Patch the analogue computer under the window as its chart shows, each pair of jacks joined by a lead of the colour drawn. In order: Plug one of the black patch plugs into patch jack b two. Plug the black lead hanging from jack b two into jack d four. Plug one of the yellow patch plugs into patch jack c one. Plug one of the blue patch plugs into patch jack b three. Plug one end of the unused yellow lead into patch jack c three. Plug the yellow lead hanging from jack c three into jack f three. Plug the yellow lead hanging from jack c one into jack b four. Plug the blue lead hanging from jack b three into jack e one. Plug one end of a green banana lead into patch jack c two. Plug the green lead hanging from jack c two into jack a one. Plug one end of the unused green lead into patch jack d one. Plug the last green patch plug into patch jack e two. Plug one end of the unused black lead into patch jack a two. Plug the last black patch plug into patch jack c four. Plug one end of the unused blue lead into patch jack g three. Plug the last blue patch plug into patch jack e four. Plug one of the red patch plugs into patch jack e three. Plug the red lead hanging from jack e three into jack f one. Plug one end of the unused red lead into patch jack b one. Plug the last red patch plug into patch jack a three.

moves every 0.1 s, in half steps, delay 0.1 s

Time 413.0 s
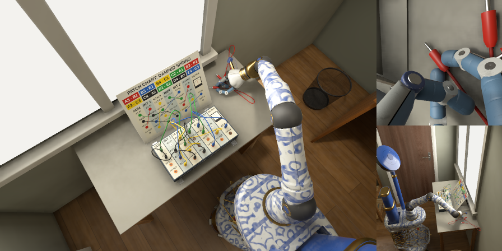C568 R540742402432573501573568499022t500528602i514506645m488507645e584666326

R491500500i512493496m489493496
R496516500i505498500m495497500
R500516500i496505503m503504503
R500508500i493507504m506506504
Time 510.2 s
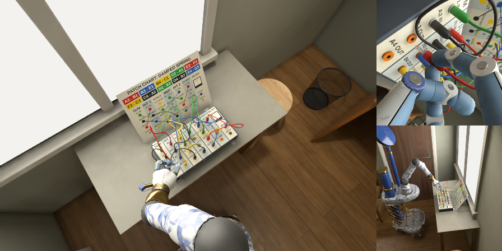C568 R485722301513563576511422562017t500528602i510494642m491496643e518613239

hold
hold
hold
hold
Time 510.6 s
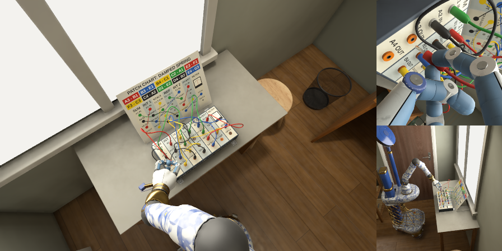C568 R485722301513563576511422562017t500528602i510494642m491496643e518613239

hold
hold
hold
hold
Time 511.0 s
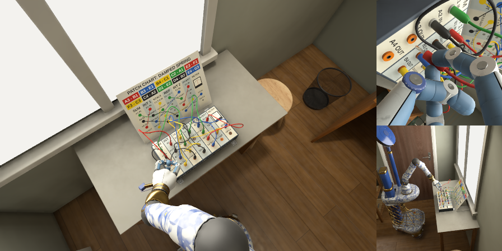C568 R485722301513563576511422562017t500528602i510494642m491496643e518613239

R498502501
R496504502
R496506502
R496506502
R498506501
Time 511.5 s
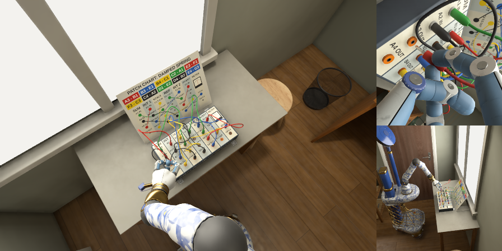C568 R485723301513563576511422562017t500528602i510494642m491496643e517614240

R500506500
R500506500
R500506500
R502506499
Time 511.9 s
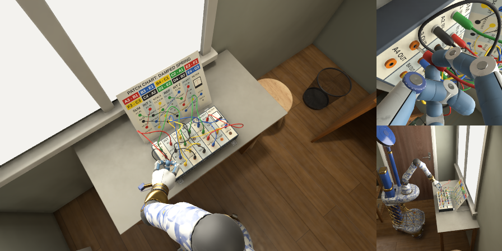C568 R484724301513563576511422562017t500528602i510494642m491496643e517615241

R503504497
R503502497
R503502497
R503504497
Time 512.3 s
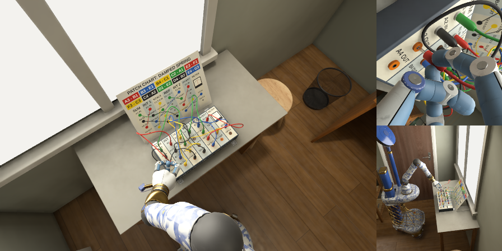C568 R485725301513563576511422562017t500528602i510494642m491496643e516615241

R501508497
R502510499
R500512500
R500510500
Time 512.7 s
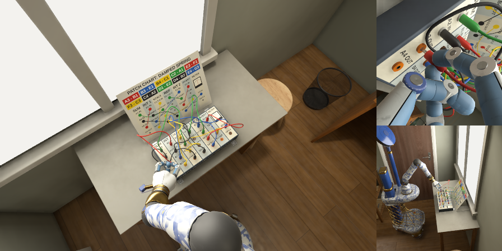C568 R485727300513563577511422562017t500528602i510494642m491496643e515616242

R500508500
R500508500
hold
hold
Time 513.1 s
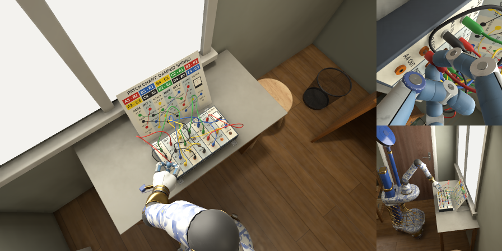C568 R485728300513563577511422562016t500528602i510495643m491496643e515617243

Ri505504500m496503500
Ri512507500m488507500
Ri511506499m489506499
Ri513507500m487508500
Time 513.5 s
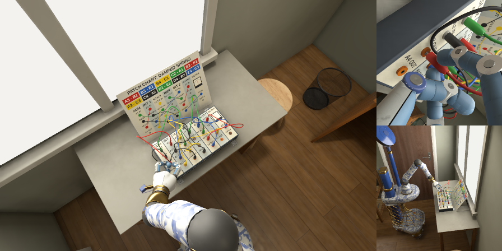C568 R485728300513563576511422562023t500528602i516499642m485500643e515617243

Ri502506503m498505503
Ri496505504m503504503
Ri493503504m506503503
Ri494502501m505502501
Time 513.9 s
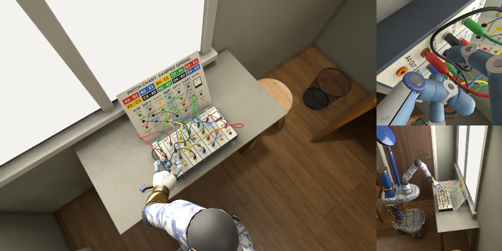C568 R485728300513563576511422562030t500528602i520507645m481507645e515617243

Ri497501501
Ri498501500
Rm501500500
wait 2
R501494497
R500488496
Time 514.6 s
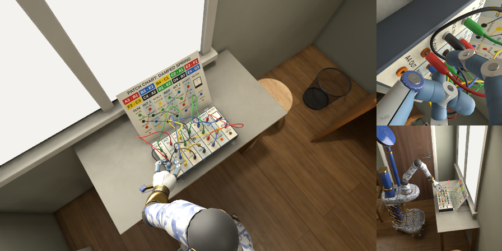C568 R485728300513563576511422562026t500528602i515509646m485508646e515617243

R500486496
R499488498
R499492498
hold
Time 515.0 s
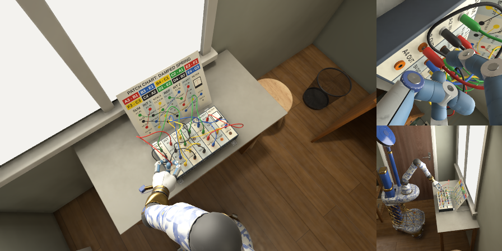C568 R485726299513563576511422562026t500528602i515509646m485508646e516615241

hold
hold
Ri483490492m519490491
Ri481489491
hold
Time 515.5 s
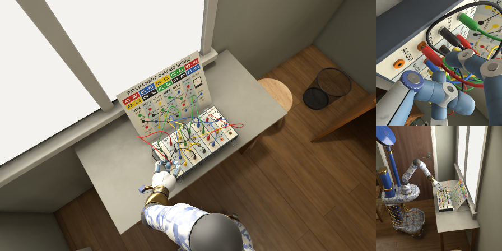C568 R485725299513563576511422562014t500528602i508504644m493504643e516615241

Ri482491487m517492488
Ri479490484m520491485
Ri480491485m520492486
Ri481492486m519493487
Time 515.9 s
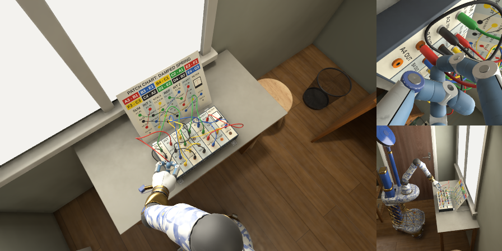C568 R485725299513563577511422562010t500528602i506501642m494501642e516615241

Ri482493487
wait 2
R499510498
R499516498
R499522498
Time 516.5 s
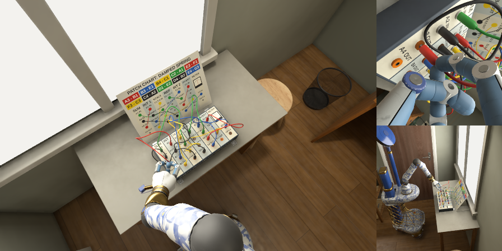C568 R485725299513563577511422562010t500528602i506501642m494501642e516615241

R499526498
R499526498
R500528500
R501528502
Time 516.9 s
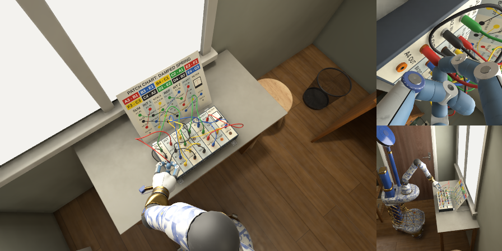C568 R485727299513562577511422561013t500528602i506505643m494505643e515617242

hold
hold
R500522504
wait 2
Ri510506499m490505499
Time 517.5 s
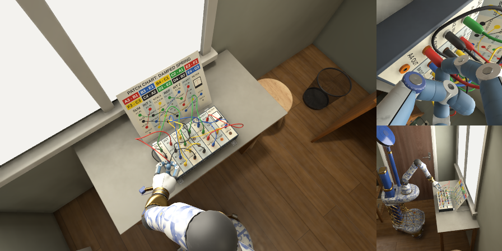C568 R485727299513562578511421561016t500528602i506508643m494508643e514617243

Ri511506498m489506498
Ri512505498m488505498
Ri515504499m486506499
Ri503500502m495502502
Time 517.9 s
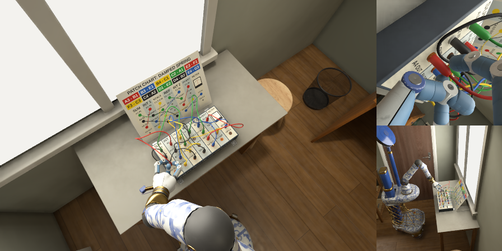C568 R485730299513563577511422562031t500528602i516514641m484513641e514619244

Ri497496504m502497504
Ri493494503m507493503
Ri495495503m505494503
Ri498497502
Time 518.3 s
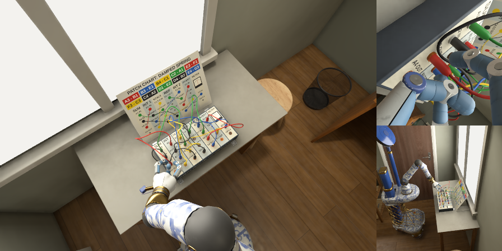C568 R485730299513563576511422562029t500528602i516511645m483511645e514618244

hold
Rm501499501
hold
R499498498
R497486484
R494470468
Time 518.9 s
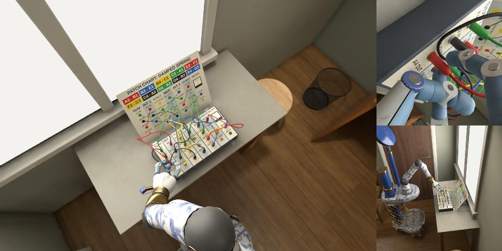C568 R484729298513563576511423562026t500528602i515509646m485509647e514617243

R491442451
R491416445
R494392457
R500376471
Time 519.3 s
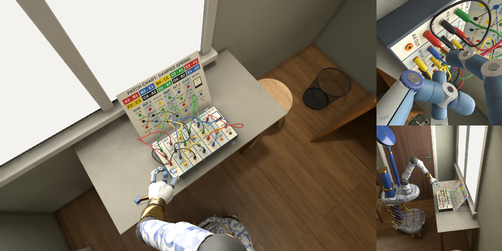C568 R483712287513563577511422562026t500528602i515509646m485509647e521606227

R518368487
R539370498
R563384509499502498500
R582398516
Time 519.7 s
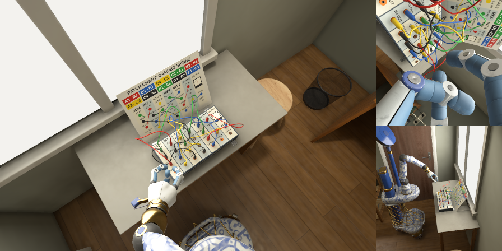C568 R489687286512563576511423562026t500528602i515509646m485509647e534599207

R586412521
R579426519
R559446515
R539464509
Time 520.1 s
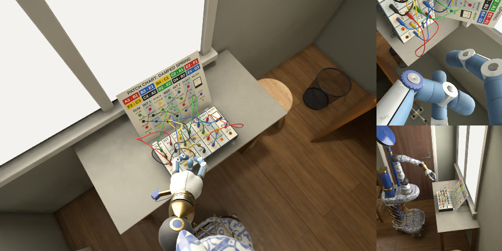C568 R507668290513563576511423562026t500528602i515509646m485509647e547599183

R520482506
hold
hold
hold
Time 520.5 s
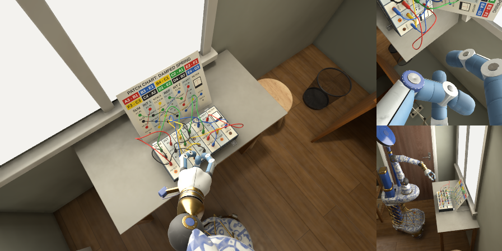C568 R510665291513563576511422562026t500528602i515509646m485509647e548600182

Rt500497511i511506500m489506500
Rt500482531i517510501m484510501
Rt500468538i527516505m473516505
Rt500475521i527516503m473516503
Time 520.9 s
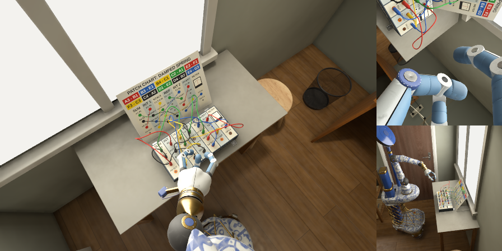C568 R510666291513563576511422562037t500518624i527516647m474515648e548600182

Rt500474512i527515499m472516499
Rt500460514i523513497m476513497
Rt500455513i516509498m482510498
Rt500454505i511506499m488507498
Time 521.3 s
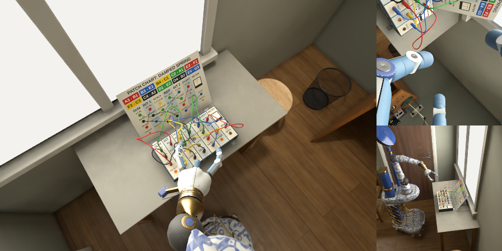C568 R510666291513563576511422562092t500474649i559534649m440534649e548600182

Rt500459497i509505499m491505498
Rt500471495i507504498
Rt500481496
Rt500489497
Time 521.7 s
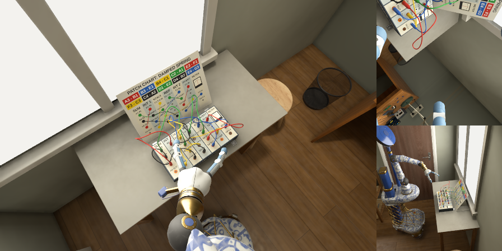C568 R510666291513563576511422562141t500426649i570540647m429540647e548600182

Rt500495499
Rt500498499
hold
hold
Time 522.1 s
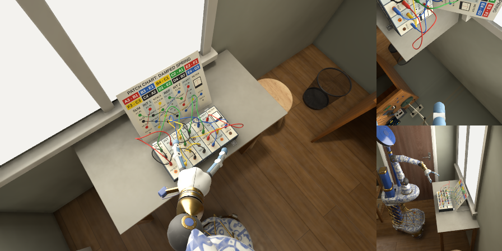C568 R510666291513563576511422562142t500418647i571541646m429541647e548600182

hold
hold
hold
hold
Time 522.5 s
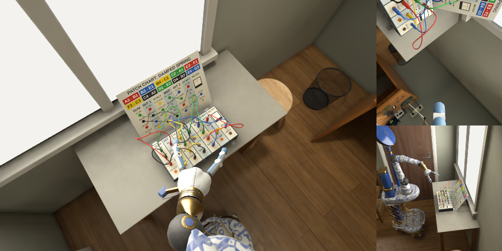C568 R510666291513563576511422562142t500418646i571541646m429541647e548600182

hold
hold
hold
hold
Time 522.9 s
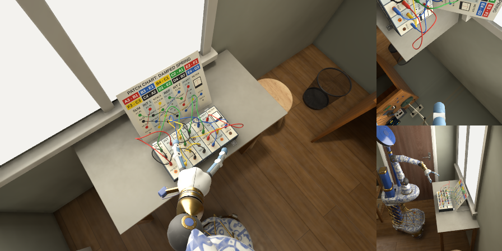C568 R510666291513563576511422562142t500418646i571541646m429541647e548600182

done
